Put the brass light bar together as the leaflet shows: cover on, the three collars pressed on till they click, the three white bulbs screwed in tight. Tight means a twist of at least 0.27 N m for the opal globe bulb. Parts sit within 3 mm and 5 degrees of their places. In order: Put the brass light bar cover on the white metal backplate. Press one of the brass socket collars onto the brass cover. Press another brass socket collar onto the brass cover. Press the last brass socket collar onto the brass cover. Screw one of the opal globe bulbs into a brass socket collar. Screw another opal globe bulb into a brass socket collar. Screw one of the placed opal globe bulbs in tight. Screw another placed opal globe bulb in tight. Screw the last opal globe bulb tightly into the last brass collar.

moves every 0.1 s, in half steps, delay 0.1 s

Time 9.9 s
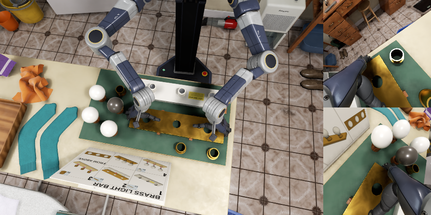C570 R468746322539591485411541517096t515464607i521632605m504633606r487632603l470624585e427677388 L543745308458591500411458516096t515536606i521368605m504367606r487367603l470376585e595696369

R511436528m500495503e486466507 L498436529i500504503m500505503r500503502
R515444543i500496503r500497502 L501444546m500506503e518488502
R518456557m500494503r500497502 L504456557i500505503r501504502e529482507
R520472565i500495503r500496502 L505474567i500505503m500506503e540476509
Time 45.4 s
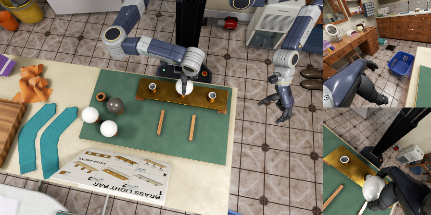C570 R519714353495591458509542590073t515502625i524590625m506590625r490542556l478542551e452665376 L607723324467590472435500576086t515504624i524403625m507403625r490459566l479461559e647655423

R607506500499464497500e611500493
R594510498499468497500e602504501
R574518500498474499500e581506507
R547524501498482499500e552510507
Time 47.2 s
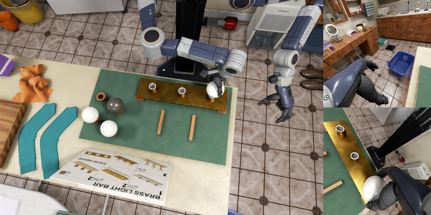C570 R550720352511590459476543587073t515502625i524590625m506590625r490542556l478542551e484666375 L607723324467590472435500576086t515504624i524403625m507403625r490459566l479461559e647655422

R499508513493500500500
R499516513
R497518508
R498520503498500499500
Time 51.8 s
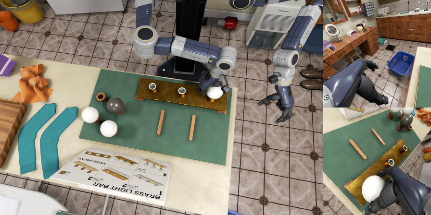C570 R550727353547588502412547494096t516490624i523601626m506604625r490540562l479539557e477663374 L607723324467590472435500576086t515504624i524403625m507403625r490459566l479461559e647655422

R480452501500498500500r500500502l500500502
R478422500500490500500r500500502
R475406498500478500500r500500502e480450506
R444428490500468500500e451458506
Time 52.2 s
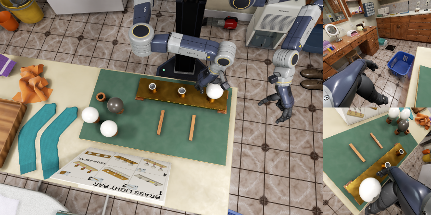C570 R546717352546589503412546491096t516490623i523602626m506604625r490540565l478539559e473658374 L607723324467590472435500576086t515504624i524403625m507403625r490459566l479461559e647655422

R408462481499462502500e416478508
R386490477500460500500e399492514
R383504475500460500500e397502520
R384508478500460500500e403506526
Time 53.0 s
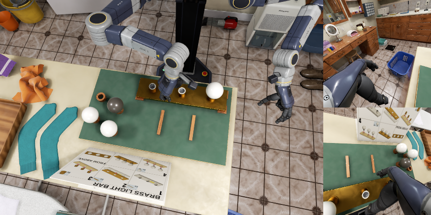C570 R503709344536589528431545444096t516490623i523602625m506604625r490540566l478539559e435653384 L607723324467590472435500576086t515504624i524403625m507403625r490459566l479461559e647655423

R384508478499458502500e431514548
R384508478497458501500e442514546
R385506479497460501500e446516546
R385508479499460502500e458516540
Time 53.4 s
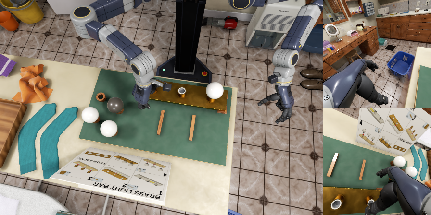C570 R477711339525589537452545425096t516490623i523602625m506604625r490540566l478539559e419656395 L606723324467590472435500576086t515504624i524403625m507403625r490459566l479461559e647655423

R385508479499460502500e466518535
R385508479499460502500e472516532
R385508479499460502500e478518526
R385508479497458501500e486516515
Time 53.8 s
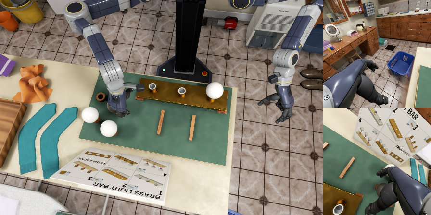C570 R451713333512590543476544414096t516490623i523602625m506604625r490540566l478539559e411660403 L606723324467590472435500576086t515504624i524403625m507403625r490459566l479461559e647655423

R385508479497458501500
R387510480497460501500
R389510481497460501500
R399512483499462502500
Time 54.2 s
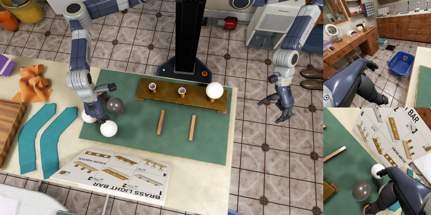C570 R424715328499590543504543410096t516490623i523602625m506604625r490540566l478539559e408664406 L606723324467590472435500576086t515504624i524403625m507403625r490459566l479461559e647655423

R413514484499468502500e521506471
R433518490499480502500e519504474
R456520495e515506481
R479514499
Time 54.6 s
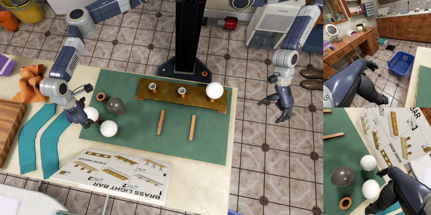C570 R404718324489590542524543413096t516490623i523602625m506604625r490540566l478539559e412666401 L606723324467590472435500576086t515504624i524403625m507403625r490459566l479461559e647655423

hold
hold
hold
hold
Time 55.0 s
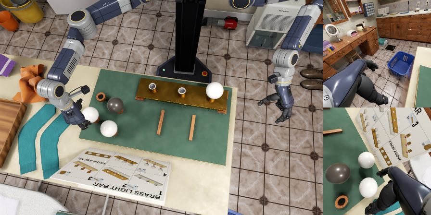C570 R401720324489590541524543413096t516490623i523602625m506604625r490540566l478539559e413667400 L606723324467590472435500576086t515504624i524403625m507403625r490459566l479461559e647655423

hold
hold
R503500502
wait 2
R501498503
hold
R501512503t499506501i500499500m500499500
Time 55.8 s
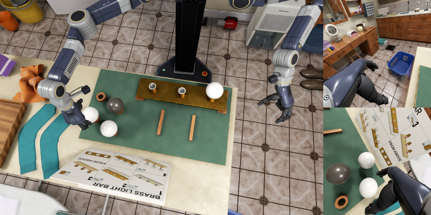C570 R402720324488590541524543413096t516490623i523602625m506604625r490540566l478539559e412667400 L606723324467590472435500576086t515504624i524403625m507403625r490459566l479461559e647655423

R498536503498498499500t500512503i500498501m500496501r500500499
R497556505t500503501i500499500m500496500r500500501
R496564510t500506501m500497500r499500500
R496558514t500512501i500497501m500494500r500500498l501500498
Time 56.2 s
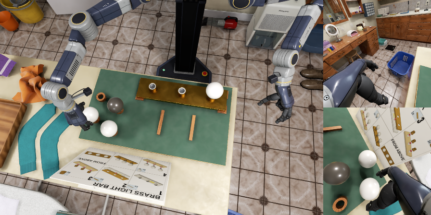C570 R401728324489591541525542413088t515498625i523600626m506601626r490540565l478539559e412671401 L606723324467590472435500576086t515504624i524403625m507403625r490459566l479461559e647655423

R496542517t499500500i500501500m500499500r499500500l501500500
R499524513t500494499i500499500r500500501l500500501
R499510509i501503499
Ri501502499
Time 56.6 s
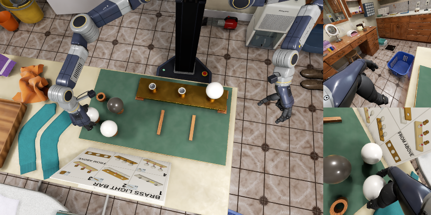C570 R401738327489591541525542413084t515500626i523600626m506599625r490540566l479539559e410677404 L606723324467590472435500576086t515504624i524403625m507403625r490459566l479461559e647655423

Ri500500499
Rt500499500
hold
hold
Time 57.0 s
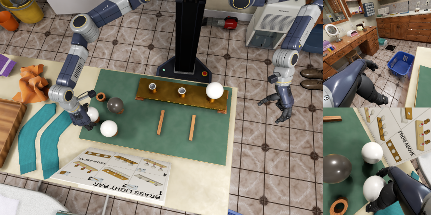C570 R400738327489591541525542413090t515495625i524600625m506599625r490540566l478539560e410677404 L606723324467590472435500576086t515504624i524403625m507403625r490459566l479461559e647655423

hold
Rt500504500i500494500m500495500 Lt500505500i500495500m500494500
Rt500511500i500487500m500488500 Lt500507499i500493499m500493500
Ri500487500m500488500
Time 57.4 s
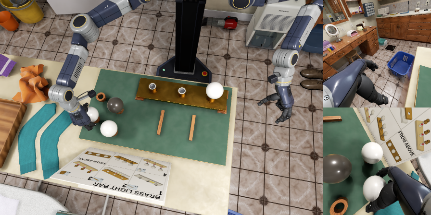C570 R400738327489591541525542413088t515495625i523598625m506598625r490540566l478539560e410677404 L606723324467590472435500576089t515505625i524401626m507402625r490459566l479461559e647655423

Rt500510499i500495500m500490500
Rt500505501m500498500r500500499l501500499
Rt501517501i499492501m500494499r500500497l501500498
Rt501528500i499486500m500488498l501500497
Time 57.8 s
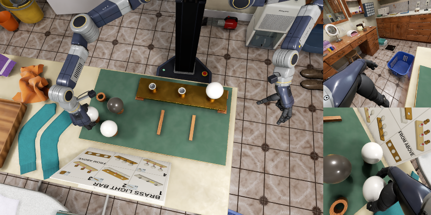C570 R401738327489591541525542413076t515500624i524591625m506590626r490540566l478539560e410677404 L606723324467590472435500576096t515511623i524396625m507396625r490459566l479461559e647655423

Rt501531499i499484500m500486498r500500497
R501494503t501531498i499483500m500485498r500500497l501500497 L498498503503498499500
R501472503r500500497e499480497 L487494509506496499500
R499446502498492499500r500500497l500500498 L475490513507496500500
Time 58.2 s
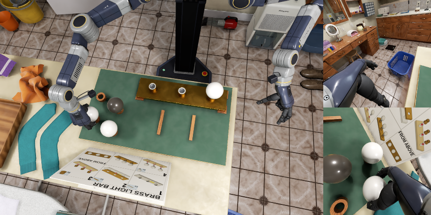C570 R401738327489591541525542413073t515502625i524590625m506590625r490540563l479539557e410677404 L606723324468591473435500576096t515511623i524396625m507396625r490459566l479461559e647654422

R501418503500464500500t502530498r500500497l500500498 L467488519510494499500
R507400507500436500500 L460486522513492499500
R525394513500418500500r500501497l500501498 L454482523514492500500e487496461
R542404527500410500500 L451480525517490499500e489506457
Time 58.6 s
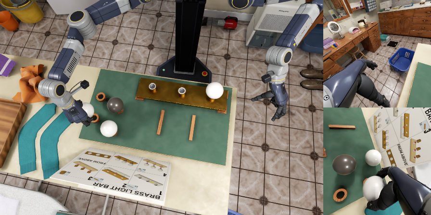C570 R401721327478591536547542422073t515502625i524590625m506590625r490540559l479539554e411668403 L599720328469593478431494572096t515511623i524396624m507396625r490459566l479461559e645651417

R572434544500408500500e488472519 L447482528517488499500e487516449
R593464555500408500500r500501499l500501498e480490528 L444482528518488502500e482514446
R602484563501408498500e483502523 L445480527518488502500e482522443
R606494565501408498500e489508517 L447480528518488502500e476516442
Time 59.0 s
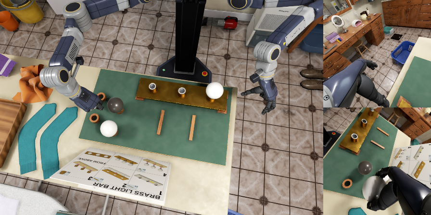C570 R415706334460591512586542471073t515502625i524590625m506590625r490541557l478541552e408662407 L587716333471595488425485565096t515511623i524396624m507396625r490459566l479461559e642653408

R607500563501408498500t503530498r500501499e496510507 L447482528519488503500e473504445
R605500562503408499500e501500498 L448480526519488503500e469506445
R603500561500408500500e506480494 L448480526518488505500e466512445
R603502561500408500500e510462492 L447482528518488505500
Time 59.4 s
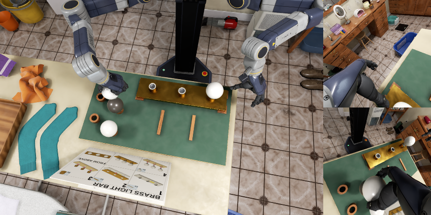C570 R438705346461590483584543535073t516502625i524590625m506590625r490542556l478541551e406663410 L576712340470595498420476555096t515511623i524396624m507396625r490459566l479461559e637655396

R602502563501408498500e516468482 L448484529517486506500
R602504563503406499500e523466475 L451486525516486505500
R600510559503408499500e529476466 L454488523514488504500
R590520553501412498500e530500460 L460490522513490506500
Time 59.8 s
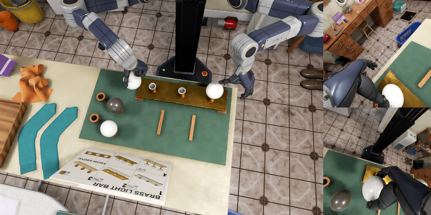C570 R461705358481590461540543581073t516502625i524590625m506590625r490542556l478541551e409654407 L564708346466594507416466542096t515511623i524396624m507396625r490459566l479461559e629655386

R558542535501422498500e522524466 L465494518511492505500
R527560517501434498500e512536477 L470498517510492504500
R507556507501454498500e502536489 L477504514508494503500
R500540504500474500500t500530498r499501500l500501500e500522496 L484508511505496503500e488494492
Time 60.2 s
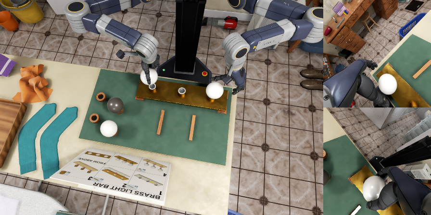C570 R475714366506590458487543589073t516502625i524590625m506590625r490542556l478541551e414658400 L556707350462592512414460532096t515511623i524396624m507396625r490459566l479461559e623655380

R500520504500488500500
L498500503
hold
hold
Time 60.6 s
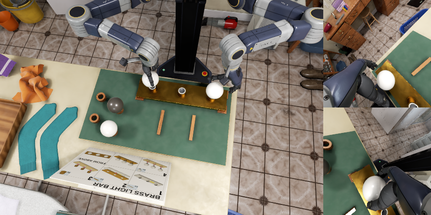C570 R476720366512590459475543587073t515502625i524590626m506590625r490543556l478542551e414661400 L553708351460591514414458530096t515511623i524396624m507396625r490459566l479461559e622654379

hold
R499500502 L501504503t500497501i500501501m500501500
R500506504497500501500 L502524504t500495501i500504501m500502500e503500502
R501514506496500500500 L501548506502500501500t500486503i500509502m499506501r500500499l500500499e497494501
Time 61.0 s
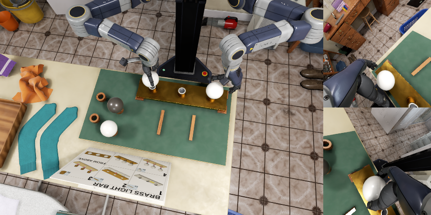C570 R476720366512591459476542587073t515502625i524590626m506590625r489543556l478542551e414661400 L553709351460591514414458530096t515510624i524396625m507396625r490459566l479461559e622654379

R500518504 L496562507t500497501i500503501m500501501r500500501l500501500e494508494
R501520503 L491564506t500488502i500506501m500507500r500500499l500500499e493524488
R499520502 L488552507t500504498i500499499m500501499r500500501l500500501
R499518502 L488536507t500494501i500503501m500504500r500500499l500500499
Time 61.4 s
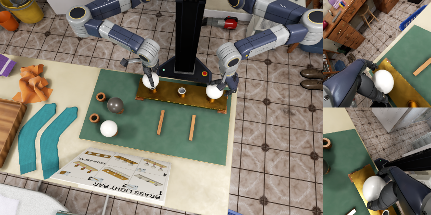C570 R476724366512590457476544586073t515502625i524590626m506590625r489543556l478542551e413663400 L553721352460590515415457530086t515502626i524402626m507400626r490460566l479461559e622656379

R501512503 L492518505t500507498i500497499m500498500r500500501l500500501
Rt503530498
hold
hold
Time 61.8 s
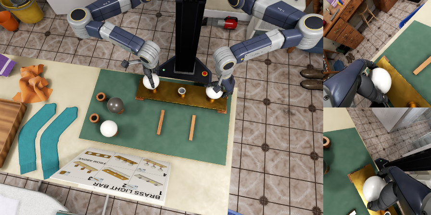C570 R476726367512590457476544586073t514501625i524589626m506589625r489543556l478542551e413664400 L551727352460590515415457530086t515503625i524402626m506402626r490460566l479461559e621659377

hold
hold
Rt504532498i498485499m500487499
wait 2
R500502500500502500500t503529499i498486500m500488499 Lt500491500i500508500m500508500
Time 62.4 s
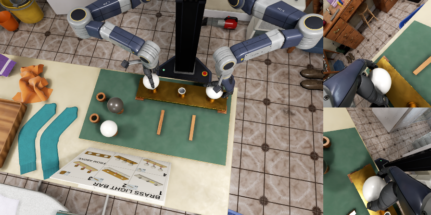C570 R476726367512590457476544586073t515501625i524589625m506589625r489543556l478542551e413664400 L551726352460590515415457530089t515505624i524401626m506401625r490460566l479461560e621659377

R500502500500504500500 L500498500500504500500t500487500i500512500m500512500
R500502500500508500500t503527499i498487500m500489499 L500498500500508500500t500488500i500511500m500512500
R502502501500510500500 L500498500500510500500t500498500i500499500m500501500
R502502501500518500500t503526499 L499498502499516502500t500488501i500503501m500503500r500500498l500500498
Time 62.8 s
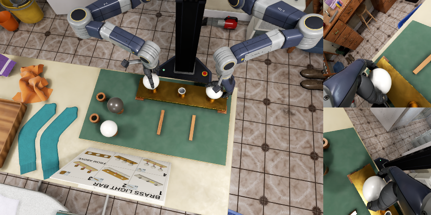C570 R476726367510590457479544587074t515501625i523589625m506589625r489543556l478542551e413664400 L551727352461590516416457533075t515499624i524408625m506408626r490460566l479461560e621659377

R502502501500530500500i499487500 L497498501499530502500t500479500i499508501m500508499r500500497l501500497
R504502500500564500500e501500498 L497498498500564500500t500477500i499511501m500510499e506494506
R508502498500598500500 L496500495500596500500t500476499i499513500m500513499r500500497l501499497
R509502496500614500500e499502502 L495500497497610501500r500500497e517506514
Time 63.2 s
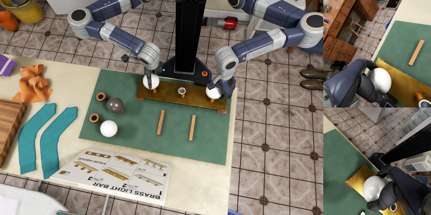C570 R476726367494590456512544589074t515501625i524589625m506589625r489543556l478542551e413664400 L551726352469590530434457561074t516496625i524407626m506407625r490460563l479461557e622659378

R508502495500616500500e498500503 L494500498499614502500l500500498
R504502493500616500500e491494511 L493500500500616500500r500500497l500500498
R503502492498616499500t502525499m500490499e491492511 L492500502497614501500e507512507
R501502491497616501500e489490514 L492498505499614502500t499476499r499500497l500499498
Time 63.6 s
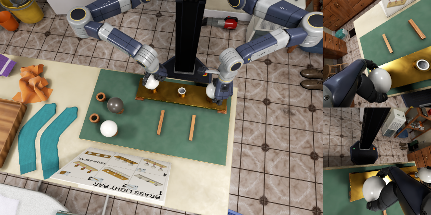C570 R477726366462590477576544548074t516501625i524590625m506589625r489543556l478542551e413664400 L551727352502590543505457590074t516497625i524408625m506408626r491460560l479460554e625660380

R499504490500616500500e489490514 L492500505500614500500
R496502491500616500500e491486513 L493500507499614502500
R494502491499616502500e490480515 L495500508499614502500t498476499r500499498l500499498
R493502493499616502500e493474515 L496500510499616502500
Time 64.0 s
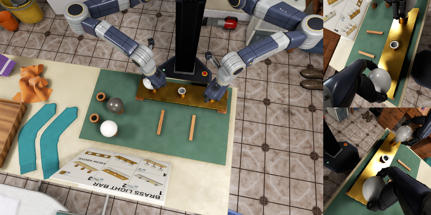C570 R477727365458590515585544473074t516501625i524590625m506589625r489543556l478542551e411661403 L550727352534590527572457554074t516497625i524408625m506408626r490460558l478459553e625664380

R489502495499616502500e492472516 L499500509499616502500
R488502497499616502500e497472512 L501498510499614502500m501512499r500498499
R488502500500616500500e498476511 L504500509499614502500
R487502501500616500500e500480507 L505500508499614502500
